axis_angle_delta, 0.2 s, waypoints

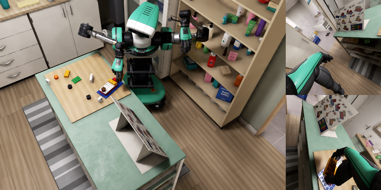R 531 -162 113, 0 0 -100, 97 -24 0, 57, tips 15 9 124, 24 82 125, 6 82 125, -10 42 56, -22 42 51. L 421 275 278, 1 1 -100, -100 0 -1, 96, tips 15 12 123, 21 -106 124, 4 -106 125, -13 -107 122, -28 -104 102. Base. Camera 1761 -93 1412, -63 5 -78, 6 100 1

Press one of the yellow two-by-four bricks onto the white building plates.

right position: 0.2 -0.4 -0.1; rotation: -0.03 0.01 1.00 3.2; gripper: 4.3; thumb: 0.2 3.4 -0.7; index: -0.1 -1.9 -0.3; middle: 0.0 -1.7 -0.4; ring: 0.0 0.0 0.1; little: 0.1 0.0 0.1
left position: 0.1 0.2 -0.1; rotation: -0.67 0.73 0.12 0.2; thumb: 0.0 0.0 0.0
base: 0.0 0.0 0.0
